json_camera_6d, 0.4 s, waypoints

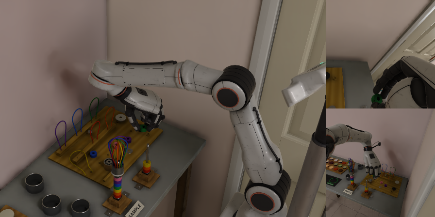R -69 57 1835, -5 76 65, 95 -17 27, 17, tips 21 46 176, 34 85 178, 8 85 178, -14 61 79, -31 59 72. Base. Camera 1395, 6 -78 -63
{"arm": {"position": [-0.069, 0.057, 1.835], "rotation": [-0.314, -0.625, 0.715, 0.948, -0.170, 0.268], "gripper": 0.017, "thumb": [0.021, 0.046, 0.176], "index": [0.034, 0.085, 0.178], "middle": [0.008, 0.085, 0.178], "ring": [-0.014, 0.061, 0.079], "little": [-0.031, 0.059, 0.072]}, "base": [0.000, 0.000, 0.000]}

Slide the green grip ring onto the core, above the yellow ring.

{"arm": {"position": [-0.056, 0.092, 1.783], "rotation": [-0.049, -0.634, 0.772, 0.998, -0.002, 0.061], "gripper": 0.003, "thumb": [0.023, 0.057, 0.173], "index": [0.033, 0.080, 0.176], "middle": [0.009, 0.079, 0.175], "ring": [-0.014, 0.062, 0.079], "little": [-0.031, 0.059, 0.072]}, "base": [0.000, 0.000, 0.000]}
